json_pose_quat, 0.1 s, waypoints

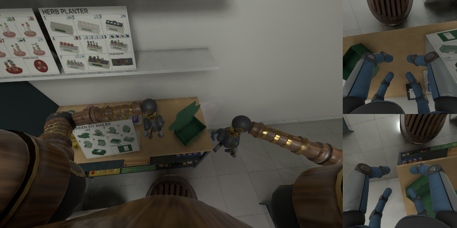R 407 -300 212, 0 0 -100, 71 71 0, 80, tips 0 -50 179, 50 0 179, 0 50 179, -50 0 179. L 463 151 225, 0 0 -100, -74 67 0, 60, tips 0 40 179, 40 0 179, 0 -40 179, -39 0 179. Base. Head 5 55. Camera 108 8 966, 57 5 -82, 9 -100 0
{"right": {"position": [0.407, -0.300, 0.212], "rotation": [0.001, 0.383, 0.924, 0.001], "gripper": 0.080, "thumb": [0.000, -0.050, 0.179], "index": [0.050, 0.000, 0.179], "middle": [0.000, 0.050, 0.179], "ring": [-0.050, 0.000, 0.179]}, "left": {"position": [0.463, 0.151, 0.225], "rotation": [0.001, -0.406, 0.914, 0.000], "gripper": 0.060, "thumb": [0.000, 0.040, 0.179], "index": [0.040, 0.000, 0.179], "middle": [0.000, -0.040, 0.179], "ring": [-0.039, 0.000, 0.179]}, "base": [0.000, 0.000, 0.000], "head": [0.086, 0.959]}

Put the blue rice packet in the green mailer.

{"right": {"position": [0.408, -0.300, 0.212], "rotation": [0.000, 0.382, 0.924, 0.004], "gripper": 0.079, "thumb": [0.000, -0.050, 0.178]}, "left": {"rotation": [-0.001, -0.407, 0.913, -0.001], "index": [0.039, 0.000, 0.179], "middle": [0.000, -0.039, 0.179], "ring": [-0.040, 0.000, 0.179]}, "base": [0.014, 0.058, -0.073], "head": [0.081, 0.961]}
